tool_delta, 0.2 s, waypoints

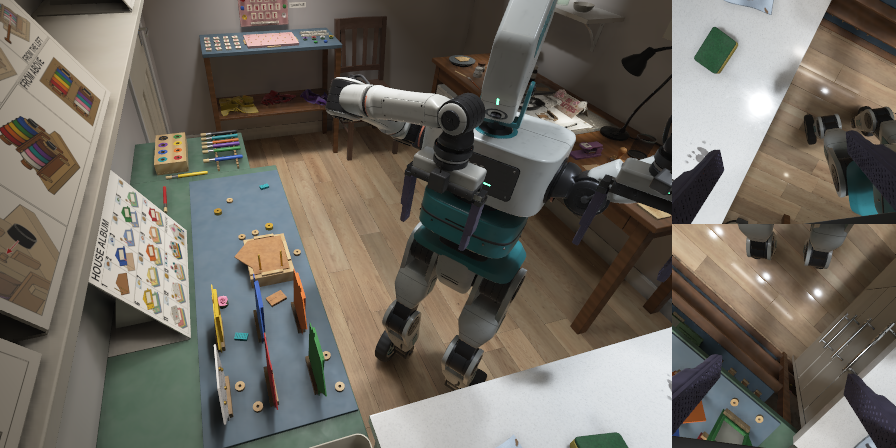R 222 573 655, 0 100 0, 78 0 -63, 128. L 521 509 523, 0 100 0, -78 0 63, 128. Base. Camera 912, 2 65 76, 100 -3 0

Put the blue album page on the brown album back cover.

R500499500500500500500 L501501500500500500500 B512500499
